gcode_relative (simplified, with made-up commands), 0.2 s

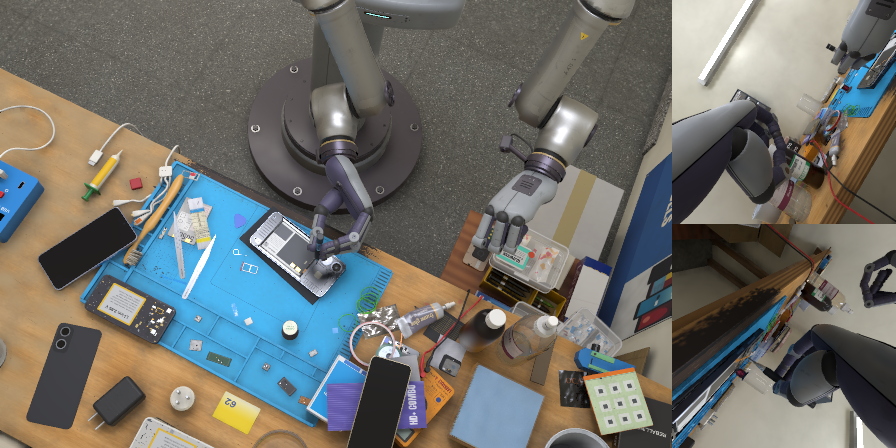R 675 116 82, 95 -29 -8, 28 95 -9, 5, tips 16 39 137, 23 61 138, 6 61 137, -12 58 134. L 620 385 113, 71 6 -70, -63 49 -60, 0, tips 16 -44 111, 23 -54 111, 5 -32 83, -11 -28 73. Camera 1059 178 1154, -37 -4 -93, -28 96 7

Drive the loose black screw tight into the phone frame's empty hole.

T1 G91 G1 X0.2 Y-0.8 Z0.1 A0.3 B-0.2 C-1.8 S0.0
T2 G91 G1 X0.0 Y0.0 Z0.0 A0.0 B0.0 C0.0 S0.6
T2 M100 (thumb) -1.3 7.5 3.9
T2 M100 (index) 0.9 -7.0 4.6
T2 M100 (middle) 0.0 0.3 -2.3
T2 M100 (ring) -0.1 0.9 -2.1
